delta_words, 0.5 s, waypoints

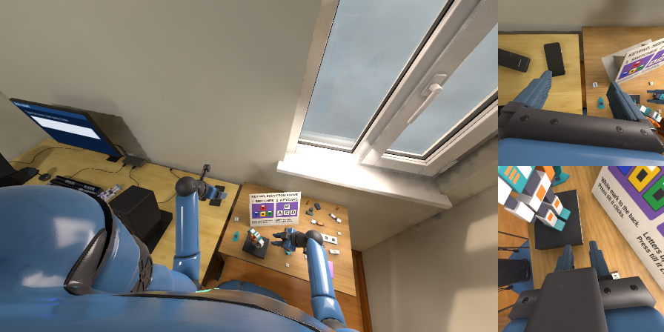R 134 905 273, -63 75 22, 33 0 94, 30. L -159 672 422, 25 85 46, 88 1 -48, 94. Base. Camera 1711, 0 76 65, 100 0 0

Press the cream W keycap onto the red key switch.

R right 42 up 14 away 27 tipnear 2 ccw 7 tipright 7 L right 0 B500500500
